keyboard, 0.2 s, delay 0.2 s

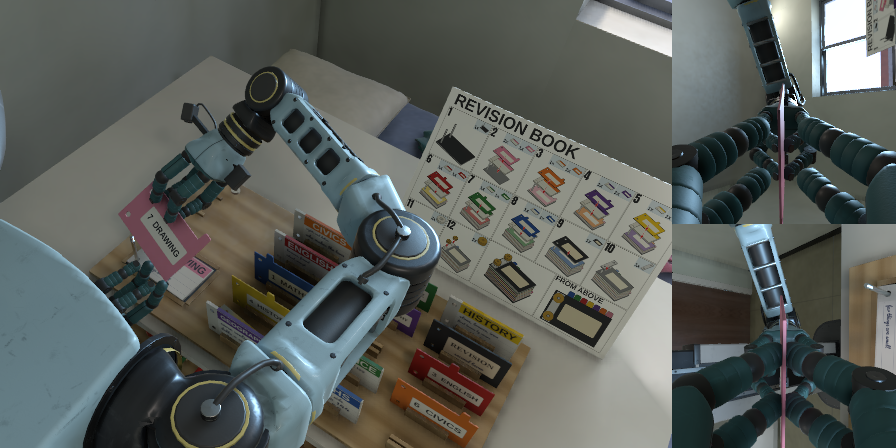R -177 688 589, -67 63 -39, 35 74 58, 0, tips 19 -6 129, 19 6 130, -19 5 130, -19 -7 130. L -202 760 511, 68 -62 39, 35 74 58, 16, tips 19 16 131, 19 -16 131, -19 -16 131, -19 17 131. Base. Camera 897, 7 77 64, 100 -9 0

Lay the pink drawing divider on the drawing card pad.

L> d4 r4 w3
